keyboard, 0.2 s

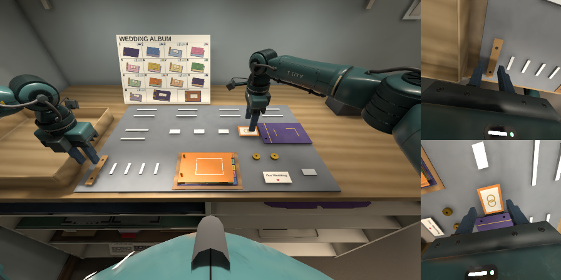R 146 370 482, -1 100 0, 0 0 100, 66. L -355 370 304, -1 100 -1, 100 1 0, 31. Base. Head 0 44. Camera 434, 0 69 72, 100 0 0

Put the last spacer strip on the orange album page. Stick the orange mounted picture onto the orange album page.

R> f15 w1 L> d4 f16
